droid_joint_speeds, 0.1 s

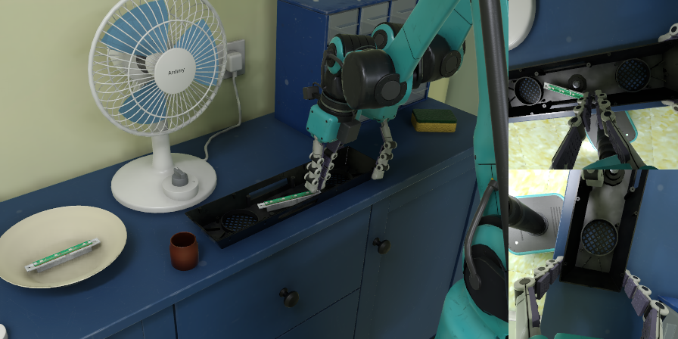R joints 26 28 157 14 91 -96, 406 -290 23, 8 23 -97, 95 -32 0, 100. L joints -43 30 143 -7 82 28, 425 -144 51, 18 0 -98, -27 -96 -5, 8. Torso joints 114. Camera 37 644 599, 48 -71 -52, -83 -56 0

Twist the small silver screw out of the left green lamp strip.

[0.00, 0.00, 0.00, 0.00, 0.00, 0.00, 0.18, 0.12, -0.03, 0.04, 0.30, -0.10, -1.86, 0.92, 0.000]
